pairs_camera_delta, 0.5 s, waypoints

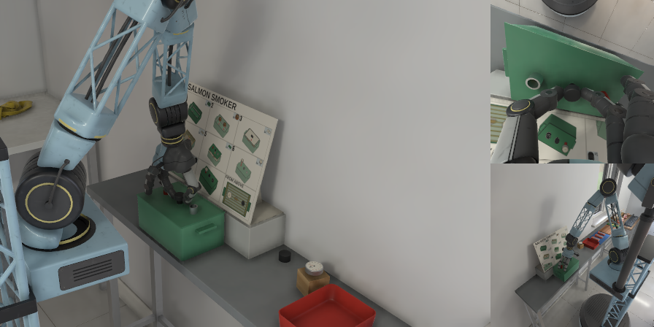R -187 88 1693, 5 83 56, -81 -29 51, 28, tips 0 -27 175, 30 95 176, 0 24 179, -30 95 176. Camera 929, 3 -91 -42

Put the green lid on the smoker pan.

position x=+2 y=-15 z=-9 rotation rx=-0.4 ry=+0.2 rz=-0.6 grip=+15 thumb thumb_x=+0 thumb_y=-9 thumb_z=+0 index index_x=+0 index_y=+14 index_z=-7 middle middle_x=+0 middle_y=+9 middle_z=-1 ring ring_x=+0 ring_y=+14 ring_z=-7
